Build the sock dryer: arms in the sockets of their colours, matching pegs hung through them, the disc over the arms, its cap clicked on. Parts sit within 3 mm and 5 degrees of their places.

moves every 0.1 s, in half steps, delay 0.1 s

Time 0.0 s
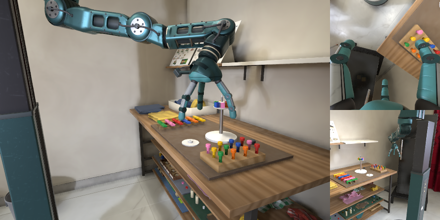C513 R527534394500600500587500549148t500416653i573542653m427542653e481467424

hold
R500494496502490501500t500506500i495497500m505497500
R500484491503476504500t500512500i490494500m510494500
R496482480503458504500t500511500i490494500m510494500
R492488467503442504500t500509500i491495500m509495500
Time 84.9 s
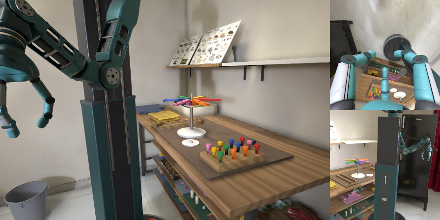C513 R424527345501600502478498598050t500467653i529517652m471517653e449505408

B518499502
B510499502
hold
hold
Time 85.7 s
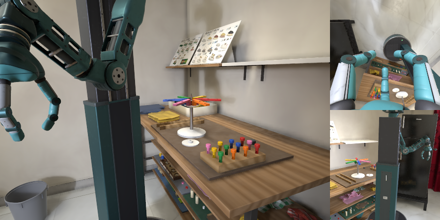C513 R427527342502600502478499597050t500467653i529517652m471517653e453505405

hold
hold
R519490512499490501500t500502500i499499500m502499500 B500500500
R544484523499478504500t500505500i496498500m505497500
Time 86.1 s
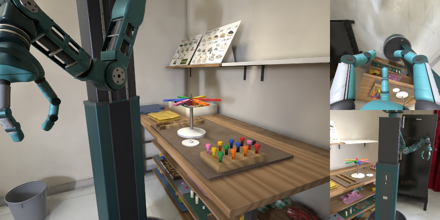C513 R429526343501600501475499597050t500467653i529517652m471517653e454505405

R571488536499472504500t500505500
R588496547499472504500t500505500i496498500m505497500
R595502551500474503500t500505500i496498500m505497500
R598508554500474503500i496498500
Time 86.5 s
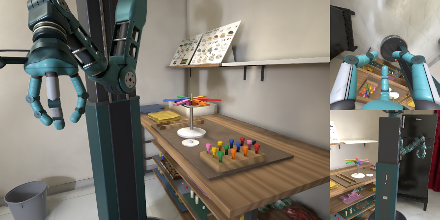C513 R447525352497600500456499590038t500474653i524514652m477513653e462509414

R595512554501476501500t500504499i496498499m505497498
R594512552503476500500t500509497i489494496m511493495
R595514551501478499500t500499500i499499500m499500500
R597516552501478499500t500497501
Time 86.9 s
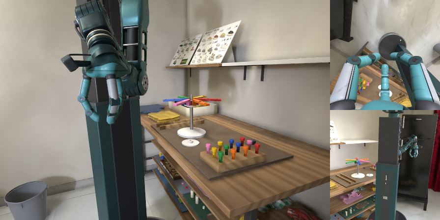C513 R468528364496600500440497580021t500480651i517510650m485509650e471513427

R595518554503476500500
R594518552503476500500
R595518554503476497500
R594520552501476496500
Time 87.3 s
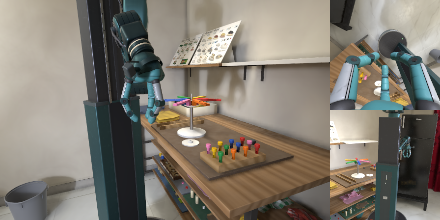C513 R489531376495600501426496568032t500475652i520512652m479512652e472513440

R594522552503476497500
R593522554503476497500
R593524554504474496500
R594526552503474494500
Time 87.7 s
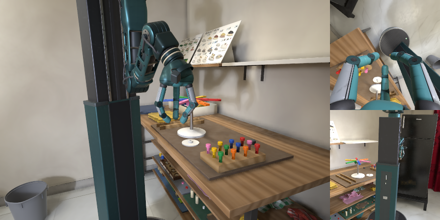C513 R509536388496600502415496552032t500475652i520512652m479512652e467512445

R594526552501474496500
R594526552503474497500
R594526552503472497500
R595528554501472496500
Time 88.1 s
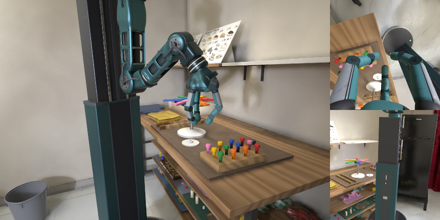C513 R530542400497600502406496533032t500475652i521512652m479512652e467513440

R595530554501470496500
R594530552501468496500
R594530552501466496500
R594532552501464496500
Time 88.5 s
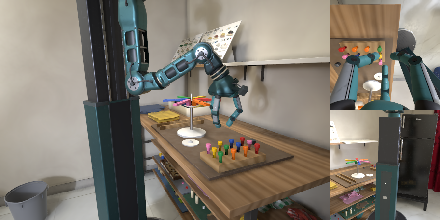C513 R547548411498600502401497513032t500475652i521512652m479512652e473513436

R594534550501464496500
R594534550500460497500
R593536551500458497500
R591540550501456496500
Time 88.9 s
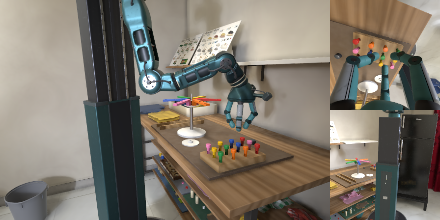C513 R567556422498600501401498484032t500475652i521512652m479512652e486512432

R590544545501450496500
R584544543500446497500
R565542533500450497500
R544536521500460497500
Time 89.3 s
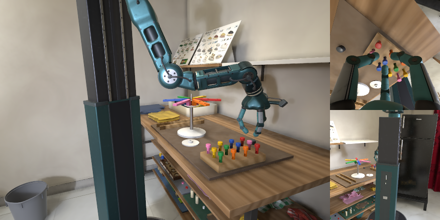C513 R587567434499600500417499445032t500475652i521512652m479512652e507506431

R523520508500476497500
hold
hold
hold
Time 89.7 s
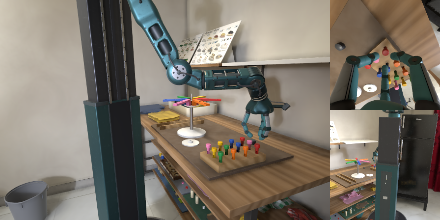C513 R589569435500600500423500436032t500475652i521512652m479512652e511504431

hold
hold
hold
R501500499
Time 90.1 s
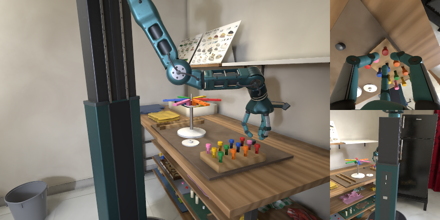C513 R590569435500600500423500436032t500475652i521512652m479512652e511504431

hold
hold
hold
R500520500
R501540499
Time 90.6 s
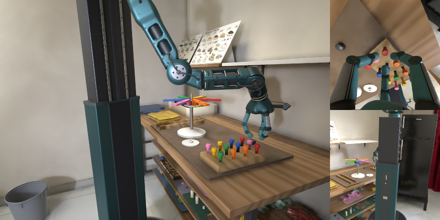C513 R590570435500600500423500436032t500475652i521512652m479512652e511504431

R501542499
R501534499t500503500i498499500m502499500
R500522500t500505500i496498500m504498500
R500510500t500505500
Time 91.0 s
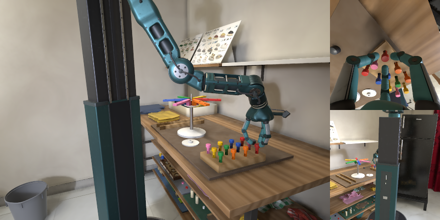C513 R590578434500600500423500436030t500477652i520511652m479512652e513503431

Rt500505500i496498500m504498500
Rt500505500i496498500m504498500
Rt500501500i499499500m502499500
Rt500507497i491495496m510494496
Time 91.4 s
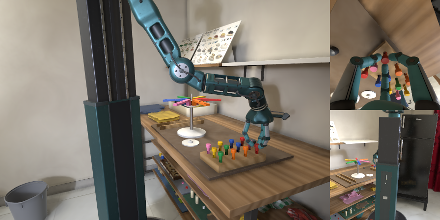C513 R590579434500600500423500436020t500483652i516509652m483510652e513503431

Rt500515492i481489488m520489488
R500496500t500520489i476486484m524486484
R500478500t500517491i479488486m521488486
R499456501t500516492i480488487
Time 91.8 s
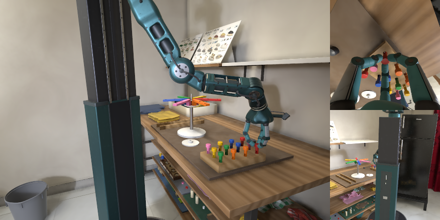C513 R590578434500600500423500436014t500485651i513508651m486508651e513503431

R497436506500494500500t500515492i480489488m520488487
R493422513497488500500
R486416531497484500500i481489488m519489488
R479420553497480500500
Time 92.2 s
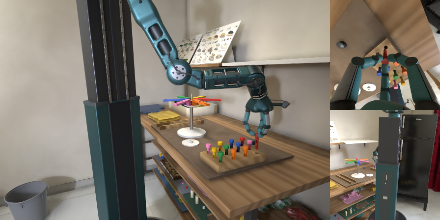C513 R589563437501600499427500432014t500485651i514508651m486508651e509505432

R474430567499478501500
R471438575500478503500
R470446580500480503500
R470450582501480501500
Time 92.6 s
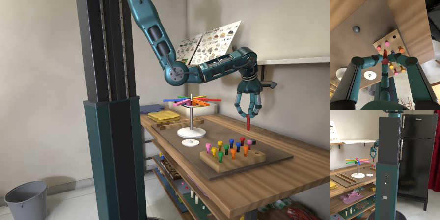C513 R583548452501600498439499421014t500485651i514508651m486508651e508506437

R469454584503480503500
R467456585503482503500
R469456587501482501500
R469458587501482501500
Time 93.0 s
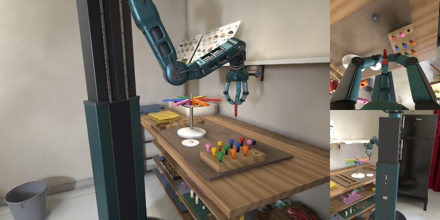C513 R576538470500600499451499413014t500485651i514508651m486508651e508505444

R469460587501482501500
R469462590503482503500
R469462590503480503500
R467464588503480500500
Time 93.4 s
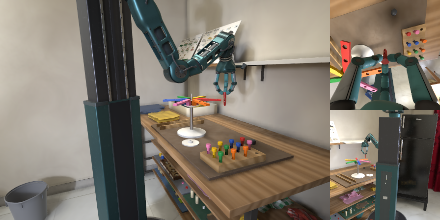C513 R569529490499600499464499407014t500485651i514508651m486508651e510503452

R466468590503480500500
R466472590503478503500
R470484585501478504500
R476498574501478504500
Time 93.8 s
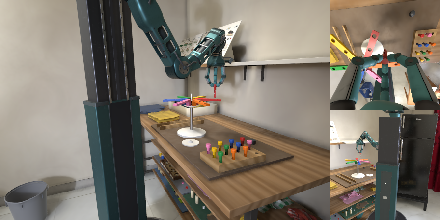C513 R562522510498600500480500402014t500485651i514508651m486508651e512498462

R485512547501484504500
R493520521501490504500
R499514507
hold
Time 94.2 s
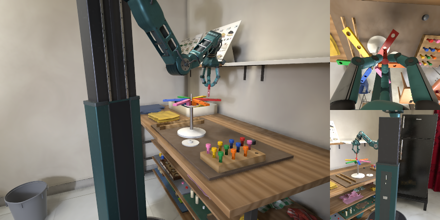C513 R558525519495600500490500400014t500485651i514508651m486508651e513497466

hold
hold
R500506500500500503500
R501512499499500504500
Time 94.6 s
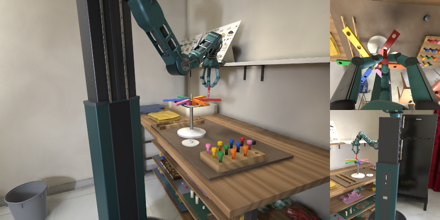C513 R559525519495600501491500400014t500485651i514508651m486508651e513497465

R500520497
R499528499
R497540500
R497546500
